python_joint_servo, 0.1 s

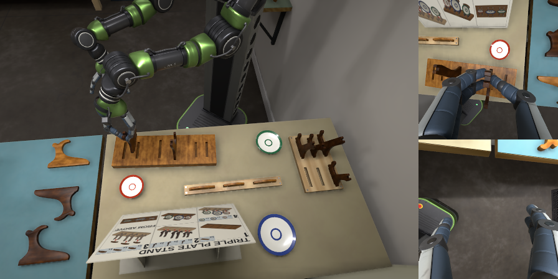R joints 16 2 90 25 -108 30, 487 -283 948, 33 -1 -94, 64 -73 23, 126, tips 0 -75 146, 12 74 147, -12 74 147. L joints -25 26 77 2 -64 142, 662 0 1080, 23 30 -92, 58 -81 -12, 3, tips 0 10 145, 12 -10 147, -12 -10 147. Torso joints 838. Base. Camera 836 407 1759, -41 -21 -89, -52 86 4
right.servo_j([0.287, 0.029, 1.566, 0.432, -1.880, 0.520])
right.gripper.move(0.126)
right.move_thumb(0.000, -0.075, 0.146)
right.move_index(0.012, 0.074, 0.147)
right.move_middle(-0.012, 0.074, 0.147)
left.servo_j([-0.442, 0.447, 1.345, 0.026, -1.123, 2.476])
left.gripper.move(0.003)
left.move_thumb(0.000, 0.010, 0.145)
left.move_index(0.012, -0.010, 0.147)
left.move_middle(-0.012, -0.010, 0.147)
torso.move(0.838)
base.move(0.000, 0.000, 0.000)

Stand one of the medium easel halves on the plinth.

left.servo_j([-0.454, 0.460, 1.143, 0.026, -0.926, 2.481])
left.gripper.move(0.000)
left.move_thumb(0.000, -0.019, 0.127)
left.move_index(0.012, 0.016, 0.133)
left.move_middle(-0.012, 0.016, 0.132)
